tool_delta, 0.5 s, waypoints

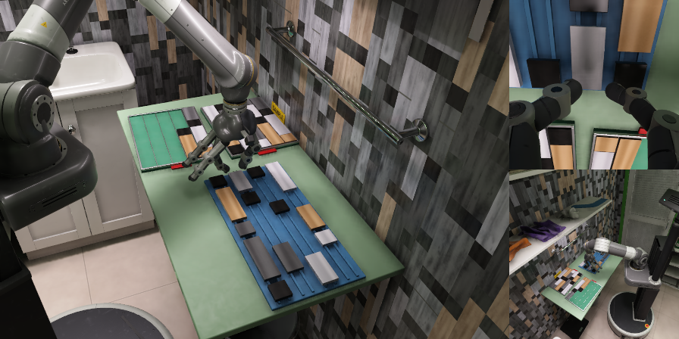R -31 753 984, -1 100 1, -92 0 -38, 26, tips 0 -26 176, 30 124 157, 0 23 178, -30 125 157. Base. Camera 818, 2 62 79, 100 -3 0

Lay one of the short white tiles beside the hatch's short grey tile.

R523494500500501500499t500500500i500500501m500500500r500500500 B500500500
